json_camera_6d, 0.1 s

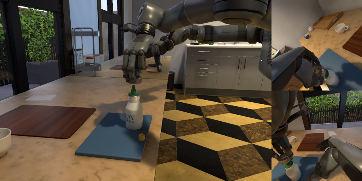R 33 -88 795, -23 88 -42, -94 -9 33, 96, tips 17 -13 122, 29 106 123, 6 107 125, -18 107 121. L -7 -47 668, -1 97 26, 36 -24 90, 39, tips 17 -17 124, 26 -72 124, 6 -73 125, -13 -42 57. Camera 313, 0 -97 -26
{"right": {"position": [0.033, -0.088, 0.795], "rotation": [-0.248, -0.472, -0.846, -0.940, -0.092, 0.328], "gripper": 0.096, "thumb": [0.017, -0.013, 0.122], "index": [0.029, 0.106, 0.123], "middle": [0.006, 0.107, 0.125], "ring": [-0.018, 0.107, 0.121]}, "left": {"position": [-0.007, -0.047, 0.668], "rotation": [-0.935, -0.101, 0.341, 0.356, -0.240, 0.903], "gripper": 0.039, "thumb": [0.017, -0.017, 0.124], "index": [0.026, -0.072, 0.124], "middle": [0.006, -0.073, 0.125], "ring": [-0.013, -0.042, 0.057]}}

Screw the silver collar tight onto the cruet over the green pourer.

{"right": {"position": [0.032, -0.057, 0.782], "rotation": [-0.209, -0.606, -0.768, -0.940, -0.092, 0.328], "gripper": 0.096, "thumb": [0.017, -0.013, 0.122], "index": [0.029, 0.106, 0.124], "middle": [0.006, 0.107, 0.125], "ring": [-0.018, 0.107, 0.121]}, "left": {"position": [-0.007, -0.044, 0.666], "rotation": [-0.940, -0.095, 0.328, 0.342, -0.238, 0.909], "gripper": 0.024, "thumb": [0.018, -0.035, 0.121], "index": [0.025, -0.064, 0.123], "middle": [0.006, -0.064, 0.122], "ring": [-0.013, -0.041, 0.057]}}
